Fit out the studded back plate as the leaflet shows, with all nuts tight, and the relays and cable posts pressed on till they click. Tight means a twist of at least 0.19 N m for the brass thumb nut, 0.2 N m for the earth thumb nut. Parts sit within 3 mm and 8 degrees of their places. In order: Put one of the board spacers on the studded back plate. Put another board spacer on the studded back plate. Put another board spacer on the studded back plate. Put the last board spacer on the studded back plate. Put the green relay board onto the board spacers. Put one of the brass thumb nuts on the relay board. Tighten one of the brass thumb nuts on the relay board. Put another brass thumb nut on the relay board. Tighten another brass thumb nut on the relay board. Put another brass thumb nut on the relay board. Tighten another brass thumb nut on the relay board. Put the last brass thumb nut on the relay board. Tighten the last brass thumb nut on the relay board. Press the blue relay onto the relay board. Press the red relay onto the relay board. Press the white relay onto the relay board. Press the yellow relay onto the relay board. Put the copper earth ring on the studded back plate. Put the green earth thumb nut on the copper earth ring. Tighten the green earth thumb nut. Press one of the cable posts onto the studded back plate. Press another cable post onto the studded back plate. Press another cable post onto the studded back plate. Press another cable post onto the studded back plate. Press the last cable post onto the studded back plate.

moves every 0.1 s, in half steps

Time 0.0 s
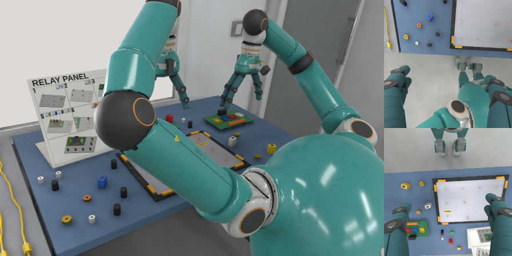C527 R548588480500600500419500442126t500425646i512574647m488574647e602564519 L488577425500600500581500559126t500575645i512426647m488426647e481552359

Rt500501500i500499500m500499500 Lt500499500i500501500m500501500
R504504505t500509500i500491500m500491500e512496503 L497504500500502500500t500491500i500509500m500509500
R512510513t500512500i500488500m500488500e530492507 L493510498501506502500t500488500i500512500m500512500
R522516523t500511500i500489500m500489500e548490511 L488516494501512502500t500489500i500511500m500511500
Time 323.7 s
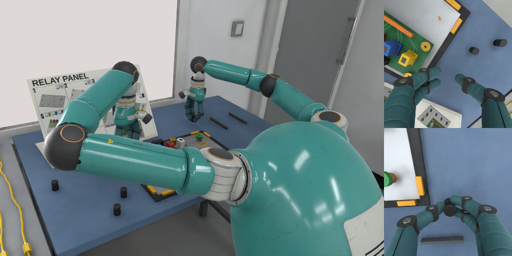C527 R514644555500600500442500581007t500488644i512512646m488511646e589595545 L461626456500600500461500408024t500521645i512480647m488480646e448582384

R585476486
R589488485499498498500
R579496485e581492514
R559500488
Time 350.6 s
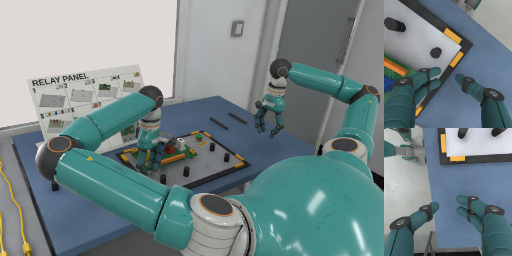C527 R580626503500600500441500581030t500476646i512523647m488523646e653584494 L476639448500600500461500408025t500521646i512480647m488480646e442589382

L396494485
L396498485
L395496487
L396496485
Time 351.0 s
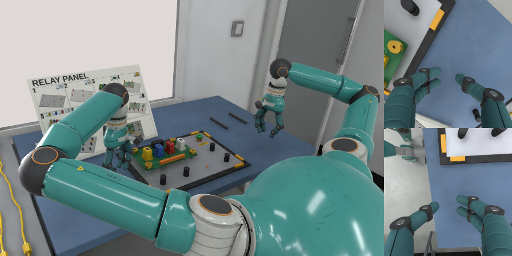C527 R580626503500600500441500581030t500476646i512523647m488523646e653584494 L453638445501600500461500408025t500521646i512480647m488480646e440590372

L396496485
L396496485
L396496485e500496493
L396496485e502492499
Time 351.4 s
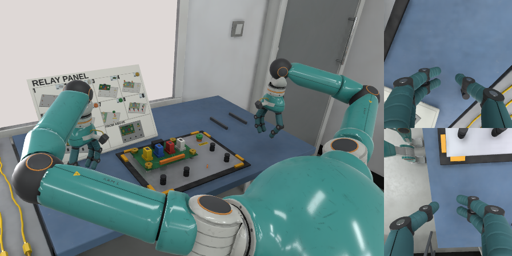C527 R580626503500600500441500581030t500476646i512523647m488523646e653584494 L430637441501600500461500408025t500521646i512480647m488480646e439590368

L400498487
L406502488
L423510491
L452520493
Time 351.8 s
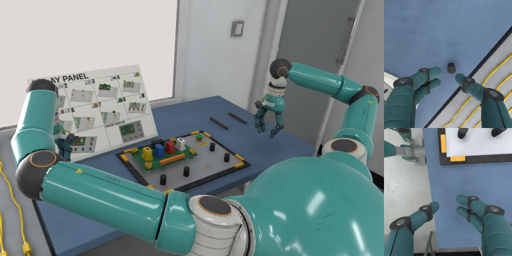C527 R580626503500600500441500581030t500476646i512523647m488523646e653585494 L411637439501600500461500408025t500521646i512480647m488480646e439591371

L479518498
L493510500
hold
L502500499
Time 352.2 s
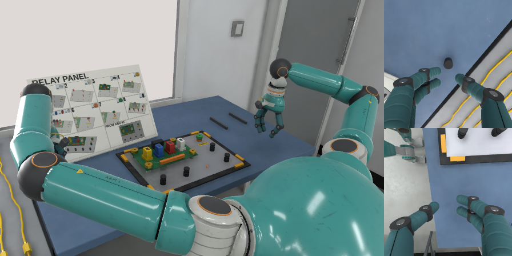C527 R580626503500600500441500581030t500476646i512523647m488523646e653585494 L407640439500600500461500408025t500521646i512480647m488480646e439592372

hold
L506506495
L516516488
L518528487
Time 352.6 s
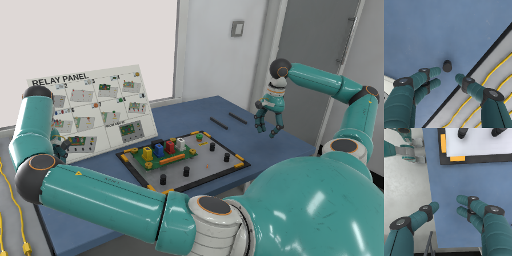C527 R580626503500600500441500581030t500476646i512523647m488523646e653585494 L408641438500600500461500408025t500521646i512480647m488480646e439593369

L510540493
L503544498
L501538502
L500526503
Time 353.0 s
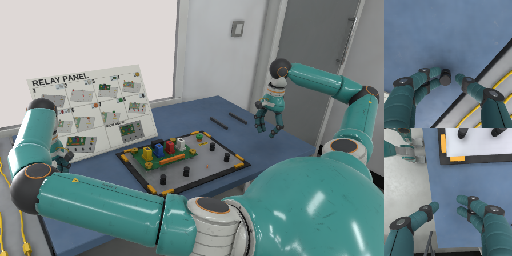C527 R580626503500600500441500581030t500476646i512523647m488523646e653585494 L410650436500600500461500408025t500521646i512480647m488480646e438596367

hold
L500502500
Lt500495500i500504500m500504500
Lt500494500i500505500m500505500
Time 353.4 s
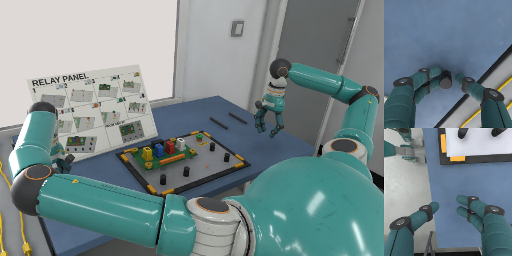C527 R580626503500600500441500581030t500476646i512523647m488523646e653585494 L410652436500600500461500408024t500521646i512480647m488480646e438597367

Li500505500
Lt500494500i500505500m500505500
Lt500494500i500505500m500505500
Lt500499500i500505500m500505500
Lt500491496i500507497m500506497
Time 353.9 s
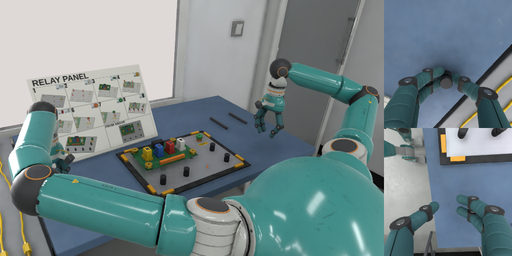C527 R580626503500600500441500581030t500476646i512523647m488523646e653585494 L410652436500600500461500408012t500515647i512485647m488485647e438597367

Lt500482491i500513494m500513494
Lt500475486i500518491m500517491
hold
Li500518492m500518492
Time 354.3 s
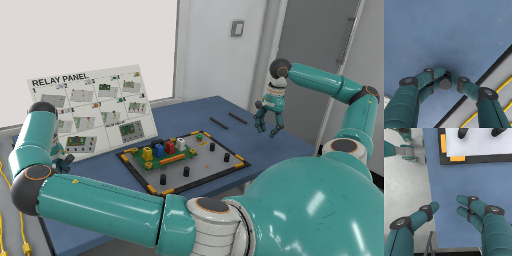C527 R580626503500600500441500581030t500476646i512523647m488523646e653585494 L410652436500600500461500408008t500512644i512487646m488487646e438597367

Lt500480490i500516493m500516493
Lt500485493i500512495m500513495
hold
hold
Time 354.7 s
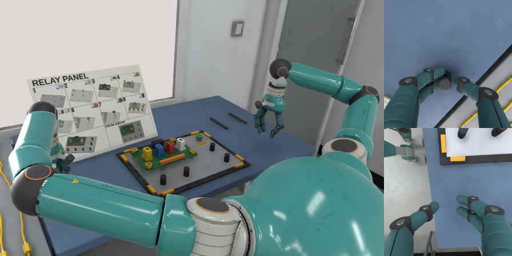C527 R580626503500600500441500581030t500476646i512523647m488523646e653585494 L410652436500600500461500408008t500512644i512487646m488486646e438597367

L502482499
L506462501
L529450506
L557450509e504472492
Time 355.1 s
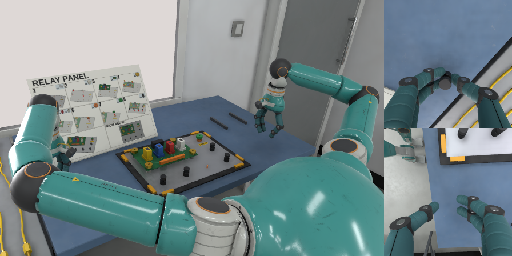C527 R580626503500600500441500581030t500476646i512523647m488523646e653585494 L413645437500600500461500408008t500512645i512487646m488486646e438594367

L579464515
L592482519
L598494524
L599496528t500482492i500514494m500515494
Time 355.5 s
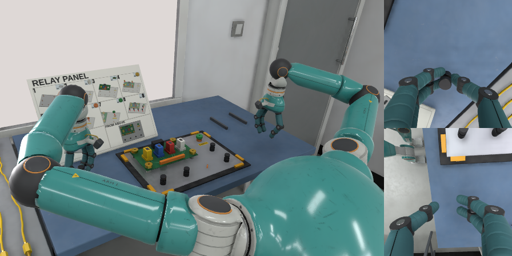C527 R580626503500600500441501581030t500476646i512523647m488523646e653584494 L432640441499600500461500408008t500512645i512487646m488486646e439591367

L598498531t500484493i500513495m500514495
L600498533t500485493m500513495e508492537
L598498534i500512495
L595498536
